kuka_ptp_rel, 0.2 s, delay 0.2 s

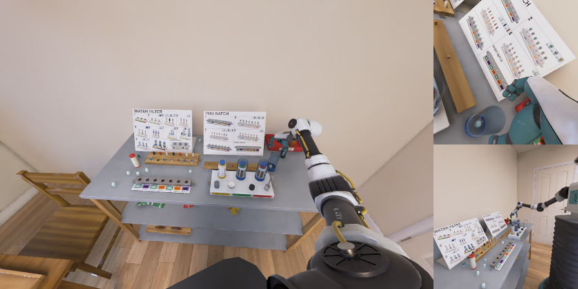R joints 34 49 62 59 -72 -32, 511 -588 167, -1 0 -100, 99 17 -1, 71, tips 15 4 124, 24 89 125, 7 90 125, -10 40 66, -22 39 59. Torso joints 461. Base. Head -22 40. Camera 70 -39 723, 71 -29 -65, -38 -93 0

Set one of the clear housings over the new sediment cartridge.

PTP_REL {A1 0.52, A2 -1.33, A3 -3.48, A4 -0.41, A5 1.95, A6 -2.65}
GRIP(70.5)
